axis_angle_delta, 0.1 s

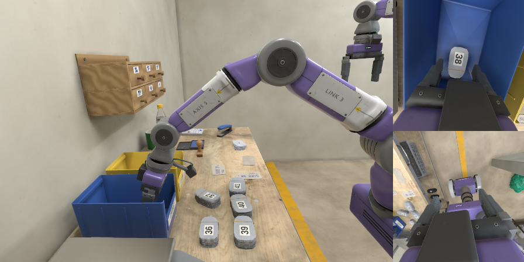R 427 45 1215, 0 0 -100, 0 -100 0, 94. L 50 771 946, 0 34 -94, 100 -1 0, 71. Camera -478 563 1320, 95 11 -29, 9 -99 -7

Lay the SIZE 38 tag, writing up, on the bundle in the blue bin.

right position: 0.0 0.0 0.0
left position: 0.0 -2.4 5.2; rotation: 1.00 -0.06 0.06 0.1
